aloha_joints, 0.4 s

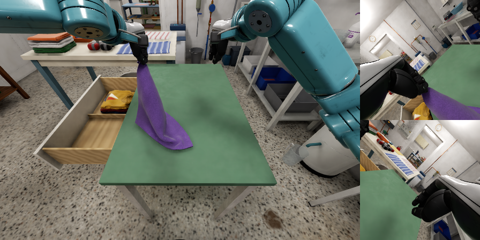R joints 89 26 -49 103 38 -90 45, 624 -107 1121, 35 6 -94, 92 16 35, 3, tips 14 35 123, 22 52 126, 4 55 125. L joints 137 35 -112 106 61 -57 77, 617 117 1118, 36 -5 -93, -92 12 -36, 0, tips 15 -40 124, 21 -46 124, 6 -50 125. Torso joints 241. Base. Head 0 46. Camera 176 0 1296, 70 0 -72, 0 -100 0
[2.383, 0.606, -1.957, 1.842, 1.072, -0.999, 1.347, 0.00, 0.015, -0.040, 0.124, 0.021, -0.046, 0.124, 0.006, -0.050, 0.125, 1.556, 0.454, -0.858, 1.791, 0.667, -1.575, 0.784, 0.04, 0.014, 0.035, 0.123, 0.022, 0.052, 0.126, 0.004, 0.055, 0.125, 0.241, 0.000, 0.000, 0.000, 0.002, 0.800]

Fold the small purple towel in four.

[2.331, 0.578, -1.978, 1.907, 1.033, -1.064, 1.465, 0.00, 0.019, -0.068, 0.111, 0.018, -0.029, 0.116, 0.005, -0.040, 0.120, 1.498, 0.492, -0.875, 1.781, 0.729, -1.505, 0.729, 0.45, 0.014, 0.017, 0.124, 0.021, 0.076, 0.125, 0.004, 0.075, 0.125, 0.242, 0.000, 0.000, 0.000, -0.001, 0.800]
